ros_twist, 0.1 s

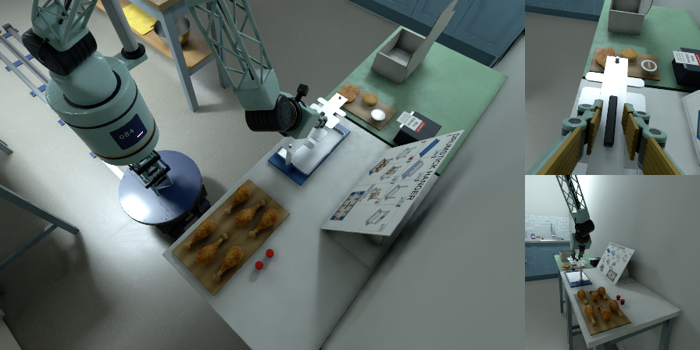R 693 426 183, 0 72 -69, 100 -1 0, 34. Base. Camera 982 -157 956, -32 35 -88, 74 67 -1

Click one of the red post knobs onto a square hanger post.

twist: {linear: {x: 0.004, y: -0.009, z: 0.035}, angular: {x: 0.00, y: 0.00, z: 0.00}}
gripper: {position: 0.034}
cmd_vel: {linear: {x: 0.000, y: 0.000}, angular: {z: 0.00}}
